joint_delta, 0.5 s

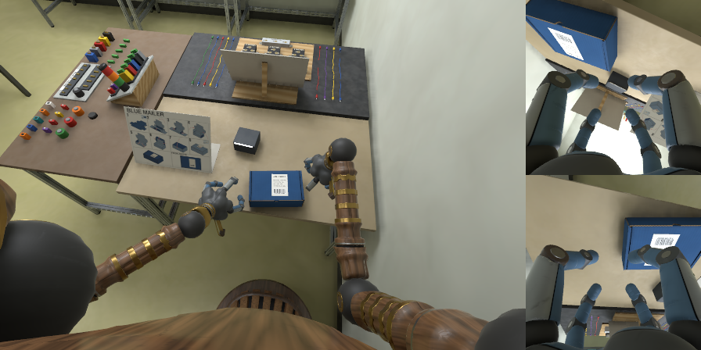R joints -13 6 4 100 2 -94 -46, 630 -139 217, 20 7 -98, 56 81 17, 75, tips 0 -47 179, 47 0 179, 0 47 179, -47 0 179. L joints -69 -44 30 116 -17 -37 36, 516 217 203, 75 -17 -64, -55 39 -74, 74, tips 0 47 179, 47 0 179, 0 -47 178, -47 0 179. Torso joints 663. Base. Camera 100 13 1111, 49 8 -87, 16 -99 0

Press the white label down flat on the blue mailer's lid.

done
